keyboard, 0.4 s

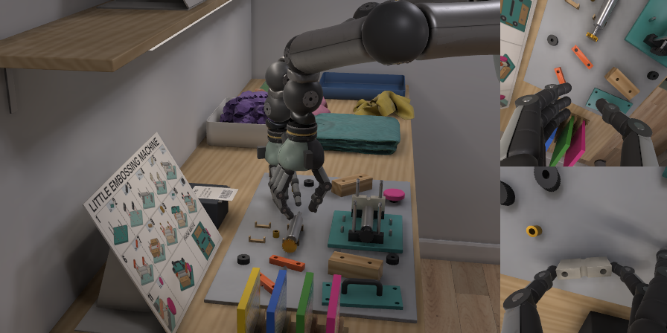R 72 726 1730, 1 100 0, 22 0 -98, 78, tips 0 -48 145, 23 102 129, 0 48 147, -23 102 130. L 98 588 1329, -1 100 0, 97 1 23, 38, tips 0 28 145, 23 -27 147, 0 -27 147, -23 -27 147. Base. Camera 765, 0 35 94, 100 1 0

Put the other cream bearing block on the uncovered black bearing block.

R> x18 thumb 0 8 -1 index 0 -6 5 middle 0 -19 -3 ring 0 -5 5
